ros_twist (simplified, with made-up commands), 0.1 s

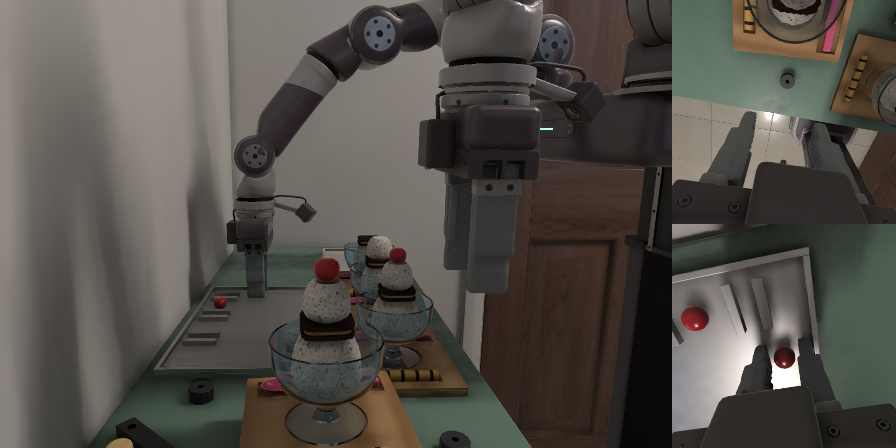R 554 -88 20, -1 0 -100, 0 -100 0, 28. L 324 332 172, 1 0 -100, 1 -100 0, 53. Base. Camera 448 701 272, -3 -98 -18, -100 3 1

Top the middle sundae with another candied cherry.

right_twist: {linear: {x: 0.000, y: 0.000, z: 0.000}, angular: {x: -0.01, y: 0.02, z: 0.00}}
right_gripper: {position: 0.017}
left_twist: {linear: {x: 0.000, y: 0.000, z: 0.000}, angular: {x: 0.00, y: 0.00, z: 0.00}}
left_gripper: {position: 0.053}
cmd_vel: {linear: {x: 0.000, y: 0.000}, angular: {z: 0.00}}
